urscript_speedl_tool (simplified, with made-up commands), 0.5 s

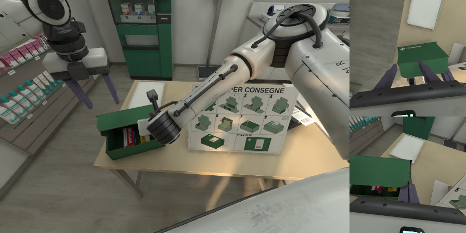R -72 415 343, -19 73 66, 97 3 24, 2. L -245 292 330, -3 100 8, 96 1 29, 76. Base. Head -17 48. Camera 1358, 0 74 67, 100 0 0

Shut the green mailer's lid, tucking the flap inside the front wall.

right: speedl(in_tool([0.000, 0.000, 0.000, 0.00, 0.00, 0.00]), a=5)
right: rq_move(255)
left: speedl(in_tool([0.007, 0.115, 0.063, 0.00, -0.16, -0.01]), a=5)
left: rq_move(96)
set_base([0.000, 0.000, 0.000])
set_head([0.00, 0.00])
